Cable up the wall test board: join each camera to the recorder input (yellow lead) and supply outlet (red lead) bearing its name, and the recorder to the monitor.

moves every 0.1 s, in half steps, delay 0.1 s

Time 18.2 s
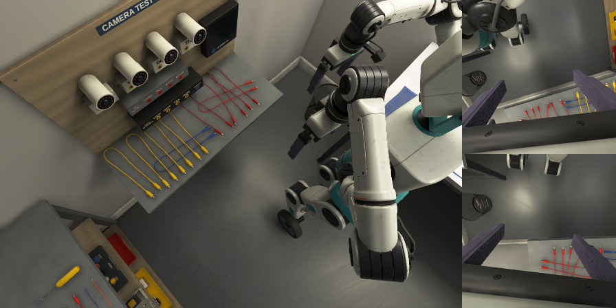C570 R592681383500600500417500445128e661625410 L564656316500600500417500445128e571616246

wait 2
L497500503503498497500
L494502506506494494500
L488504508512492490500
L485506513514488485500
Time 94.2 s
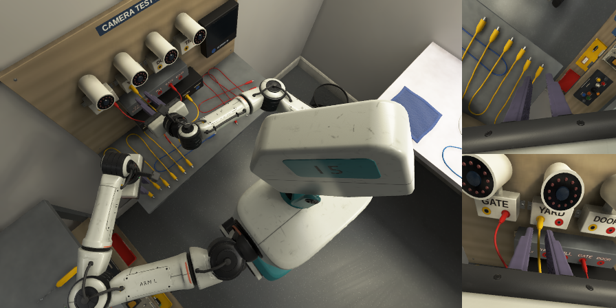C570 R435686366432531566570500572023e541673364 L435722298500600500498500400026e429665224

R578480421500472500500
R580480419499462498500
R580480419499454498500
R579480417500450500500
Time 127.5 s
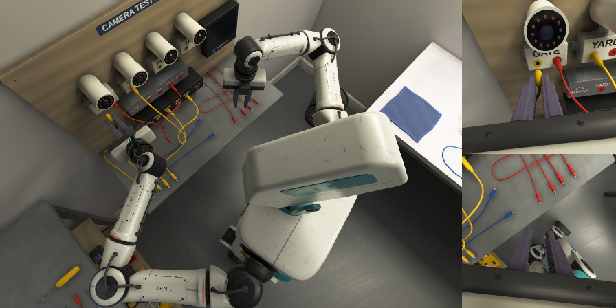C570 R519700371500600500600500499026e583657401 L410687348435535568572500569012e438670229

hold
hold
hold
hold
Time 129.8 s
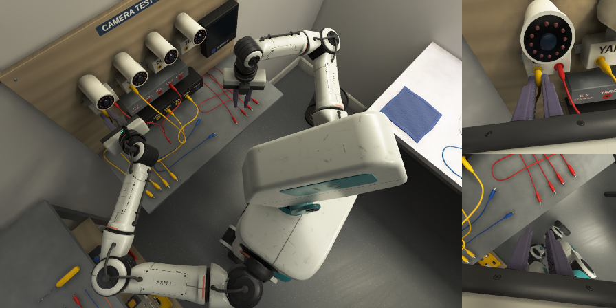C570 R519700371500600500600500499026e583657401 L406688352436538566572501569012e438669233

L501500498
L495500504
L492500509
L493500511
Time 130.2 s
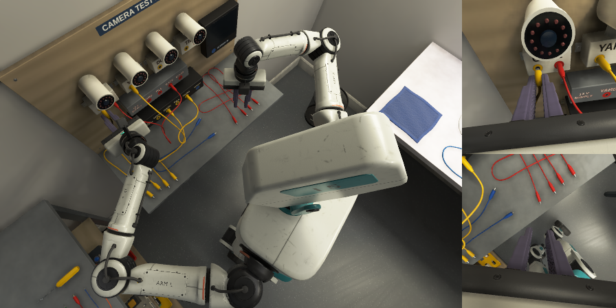C570 R519700371500600500600500499026e583657401 L406688352436538566572501569012e438669233

L492500509
L494500506
hold
hold
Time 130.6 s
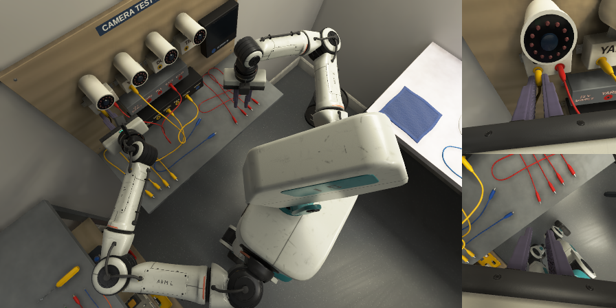C570 R519700371500600500600500499026e583657401 L405688353436539566572501569012e438669234

hold
L492500507
L487500512
L485500513
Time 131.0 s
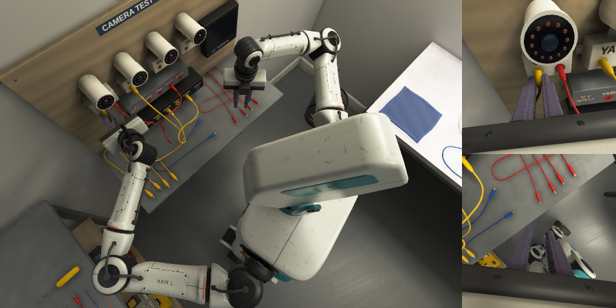C570 R519700371500600500600500499026e583657401 L405688353436539566572500569012e438669234

L483500514
L481498514
L478498517
hold
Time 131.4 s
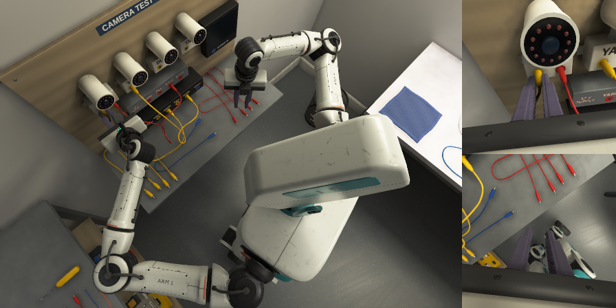C570 R519700370500600500600500499026e583657401 L404688354436540566572501569012e439669236

hold
L483500514
L490500507
L495500504
L500500500
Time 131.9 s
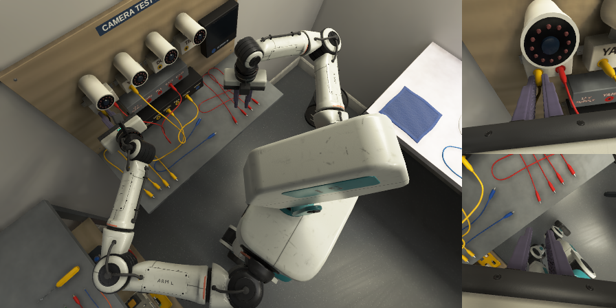C570 R519700371500600500600500499026e583657401 L404688354436539566572501569012e439669235

L500500500502500501500
hold
hold
L500500500500500500512
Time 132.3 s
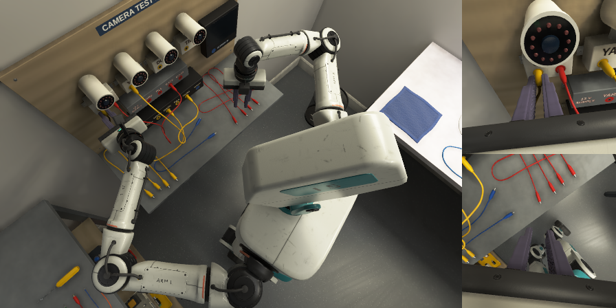C570 R519700371500600500600500499026e583657401 L404688354436538567572500569012e438669235

hold
hold
hold
hold
hold
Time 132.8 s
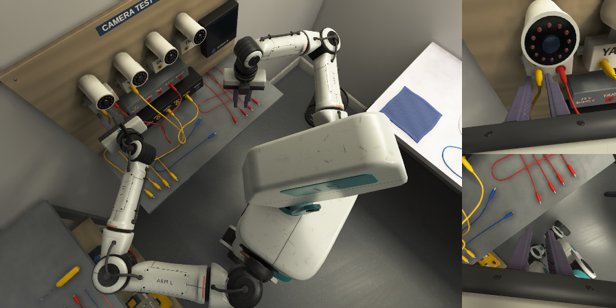C570 R519700371500600500600500499026e583657401 L404688354436538567572500569024e438669235

R490500503502496508503 L510498491
R474500504509490522500 L524496476
R456498507513484536500 L540492460500502500500
R441498512517478547500 L552488446500506500500
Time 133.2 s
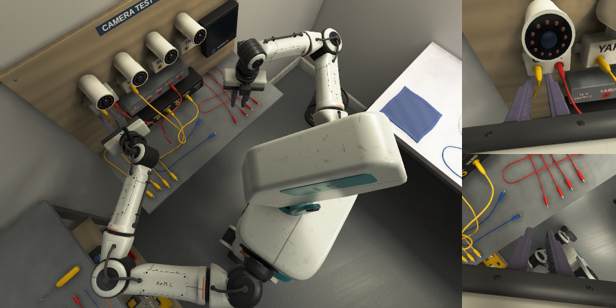C570 R516700371493600503600507502026e585657402 L406688352436538567572500569024e438669233

R431498513518474553500 L565484434500512500500
R431500507519474555500 L575480425500516500500
R431500500515474556500 L580480419500524500500
R433504493511474555500 L583482416498532501500
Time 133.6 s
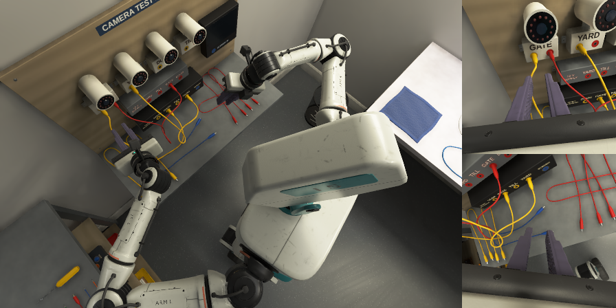C570 R500700374451586511586545526028e594663402 L422684335443538573579500562024e438668218

R436510482506472553500 L580488421501532491503
R439518471499470552500 L576496428506524477500
R446526462494468550500 L559506448511510461500
R457528455492468549500 L534518475512494450500
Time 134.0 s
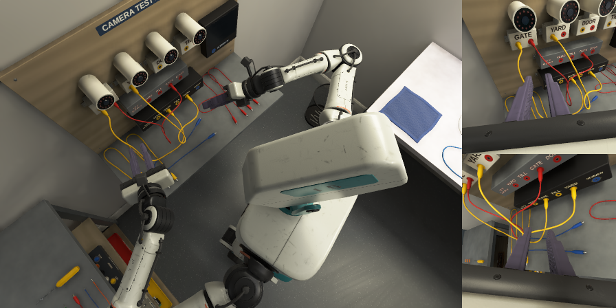C570 R487703369420561499555572543029e608671399 L439682318462540583589490545024e446668192

R463528449494466548500 L515526495511482442500
R469530447500464548500 L507528502511478442500e497500505
R475532445508462546500 L507530502510476443500
R482532447515460541500 L509528501510474443500
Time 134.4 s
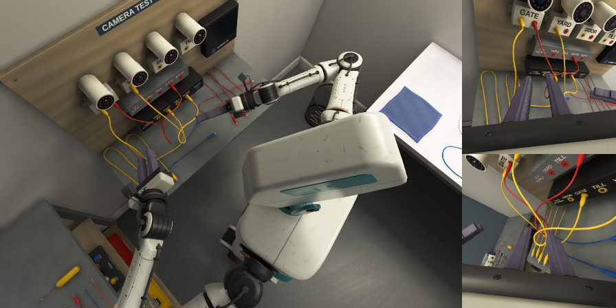C570 R479709358408529476514585551029e613677397 L443687317469547583569451553027e448669188

R486528456522462539500 L509530501508472443500
R488526462529462539500 L507530502506472446500
R490526468532462536500 L509528501506470446500
R494526473537462532500 L509530501504470444500
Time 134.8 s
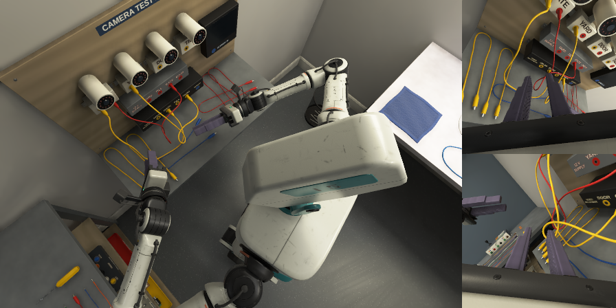C570 R476715349413509452473572564029e606686398 L445694317474555580530426561027e447670191

R495524478540462529500 L509530501502468445500
R495526483541462525500 L508530500501466448500
R494528487541462523500 L508530500501466448500
R492528494542460521500 L511532501499466448500
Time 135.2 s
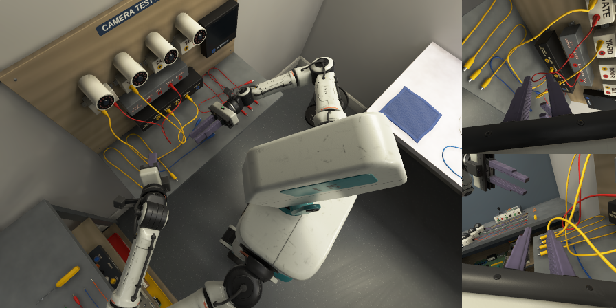C570 R475721344428510432441542569029e595688400 L446700317479563574483423561027e445672194

R487528500544460520500 L509532501495464449500
R485528505545460518500 L511532501494462452500
R485526507540464515500 L510532499492460452500e489500526
R488520508533472511500 L510532497490458455500e490496528
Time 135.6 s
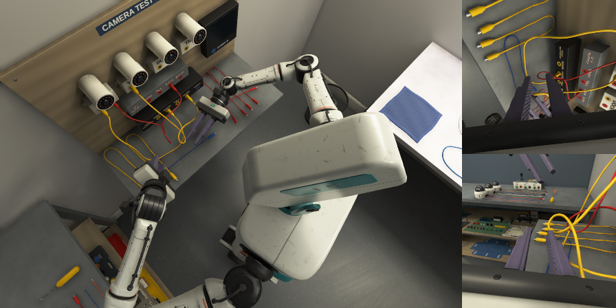C570 R472727345448525418417511555029e580686401 L449708317485573567440440553027e443674200

R494514506521482508500 L508532498488458455500
R497506503509492503500 L510534499487456458500
L510534499484454461500
L510534497483452464500
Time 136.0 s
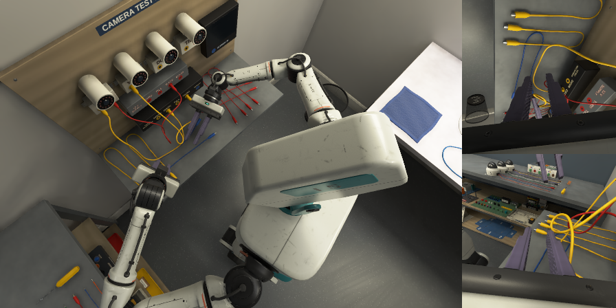C570 R471730346457534416411500546029e571684401 L451715317491583555411469532027e441674206

R500498500500502500500 L509534495481452466500
L509534495478450469500
L510532497477448472500
L510532497476448476500e495494552
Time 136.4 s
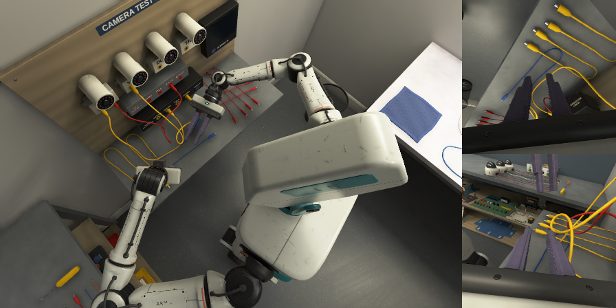C570 R471729346456534417412500547029e572684401 L453722316495592539400495499027e439674217

Re502506499 L509532495475448480500e496492556
L509534495474446483500e499494557
L507536496473444485500
L507538496474444489500
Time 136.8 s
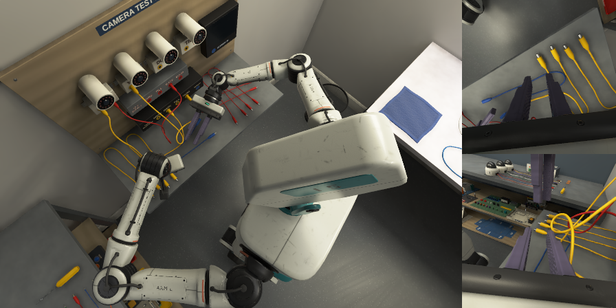C570 R471730346456534417412500547029e572685401 L455729315497598519409505459027e438673229

L508554493475452493500
L507572496481464493500
L503576497488476495500
L501564498
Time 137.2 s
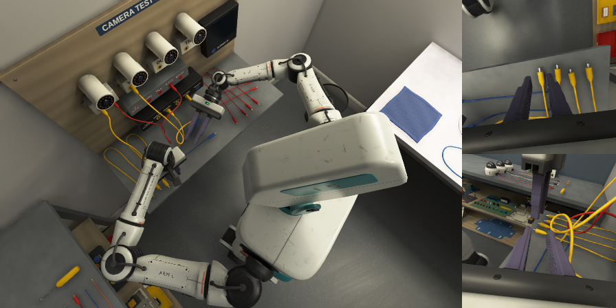C570 R471729346456534417412500547029e572684401 L456740314499600502426501433027e439677240

L500540500
L500516500501500502500
hold
hold
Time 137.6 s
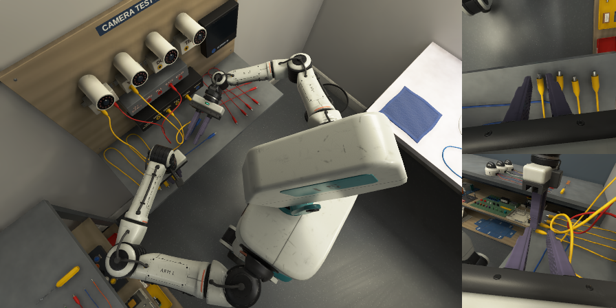C570 R471729346456534417412500547029e572684401 L456750314500600500429499430027e440682241

hold
L500512500500502500500
L499526498500504500500
L499528498499504498500
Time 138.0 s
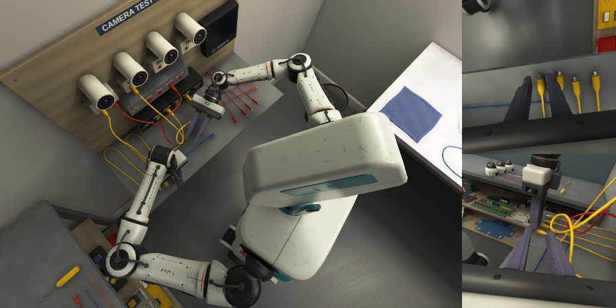C570 R471729346456534417412500547029e572684401 L456752314499600500428499430027e440682241

L499522498500504500500
L499520498
L500518500
L500510500
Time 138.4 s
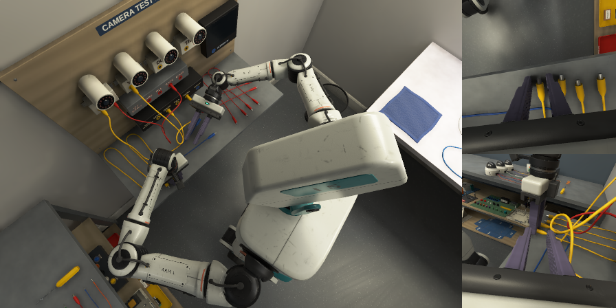C570 R471729346456534417412500547029e572684401 L456756313500600500427499432027e440685240

L500502500500500500473
hold
hold
hold
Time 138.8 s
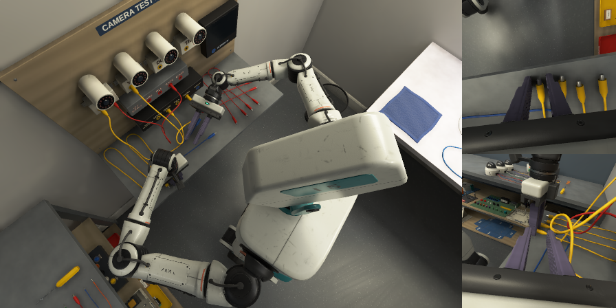C570 R471729346456534417412500547029e572684401 L456757314500600500427499432017e441685240

L500500500
hold
L500496500
L501478502500504500500e498484499
L501458504500510500500e496474501
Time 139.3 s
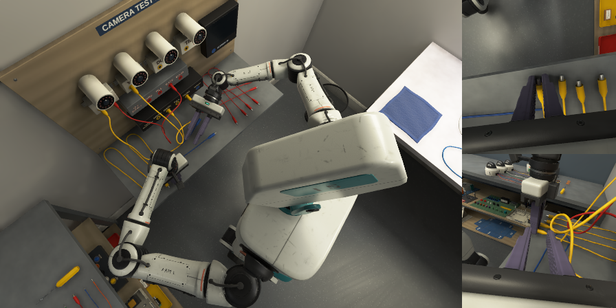C570 R471729346456534417412500547029e572684401 L456756313500600500426499432013e441685240

L504456511500528500500e498472513
L508462519499544498500
L509468522499550498500
R499500498 L507472523500552500500
